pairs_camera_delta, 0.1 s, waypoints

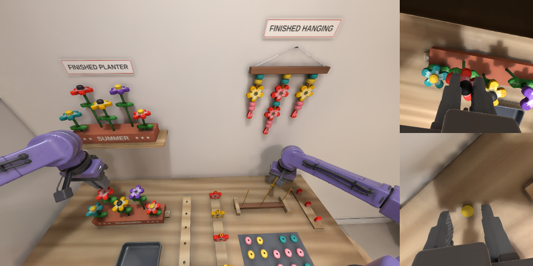R 379 242 670, 6 71 70, 88 29 -37, 38. L -348 182 474, 0 70 71, 100 -2 3, 16. Base. Camera 643, 0 -80 -60

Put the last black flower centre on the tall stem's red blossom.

R: position x=+0 y=+0 z=+0 | L: position x=+0 y=+9 z=-3 rotation rx=+0.0 ry=+0.1 rz=+0.2 grip=-16 | base forward=+0 left=+0 turn_left=+0.0
